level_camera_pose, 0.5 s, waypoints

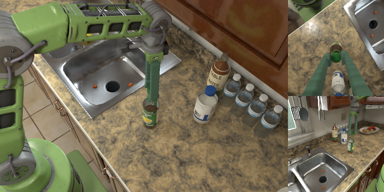R 26 787 591, 0 100 0, -23 0 97, 34. Camera 1050, 0 82 58, 100 0 0
R506697398500600500477500597034

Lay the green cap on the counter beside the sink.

R493698390500600500538501592000
